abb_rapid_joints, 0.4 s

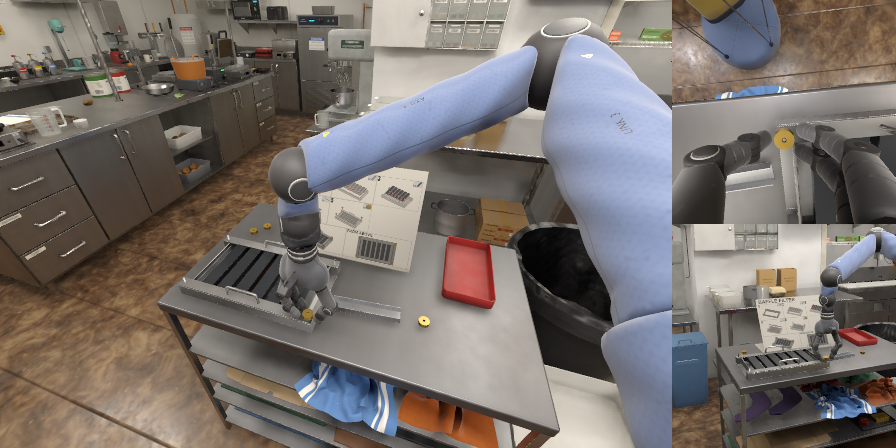R joints 110 23 -112 123 -69 8 135, 592 -19 63, -1 0 -100, 60 80 -1, 30, tips 0 -28 176, 15 25 178, -15 25 178. Torso joints 652. Head -9 35. Camera 143 -18 634, 80 -12 -58, -15 -99 0
MoveAbsJ [109.5,22.5,-111.9,122.9,-68.7,7.9,135.0], vmax, fine, tool0;
g_MoveTo 30.3;
Set_thumb [0.0,-27.6,176.3];
Set_index [15.2,25.3,177.7];
Set_middle [-15.2,25.2,177.8];
Set_torso [652.1];
Set_head [-8.8,35.4];

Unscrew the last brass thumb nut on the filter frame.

MoveAbsJ [107.9,23.1,-109.8,122.7,-70.8,7.6,167.9], vmax, fine, tool0;
g_MoveTo 30.7;
Set_thumb [0.0,-28.1,175.8];
Set_index [15.2,25.4,177.6];
Set_middle [-15.2,25.3,177.7];
Set_torso [651.3];
